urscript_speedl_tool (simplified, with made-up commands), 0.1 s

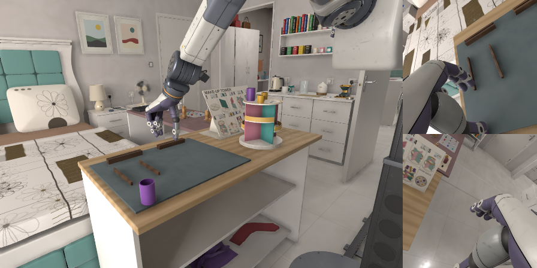R 729 -140 1245, 0 100 0, -51 0 86, 96, tips 15 -12 123, 21 106 124, 4 106 125, -13 107 122, -28 104 102. L -113 200 672, 1 100 0, 78 0 -63, 59, tips 15 -10 124, 24 -84 126, 6 -84 125, -10 -41 66, -22 -39 60. Base. Camera 403, -1 29 96, 100 3 0

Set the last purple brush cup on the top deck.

right: speedl(in_tool([0.000, 0.000, 0.000, 0.00, 0.00, 0.00]), a=5)
right: rq_move(0)
right: set_thumb([0.000, 0.000, 0.000])
right: set_index([0.000, 0.000, 0.000])
right: set_middle([0.000, 0.000, 0.000])
right: set_ring([0.000, 0.000, 0.000])
right: set_little([0.000, 0.000, 0.000])
left: speedl(in_tool([-0.208, -0.004, 0.141, 0.04, -0.01, -0.36]), a=5)
left: rq_move(97)
left: set_thumb([0.000, 0.000, 0.000])
left: set_index([0.000, 0.000, 0.000])
left: set_middle([0.000, 0.000, 0.000])
left: set_ring([0.000, 0.000, 0.000])
left: set_little([0.000, 0.000, 0.000])
set_base([0.000, 0.000, 0.00])
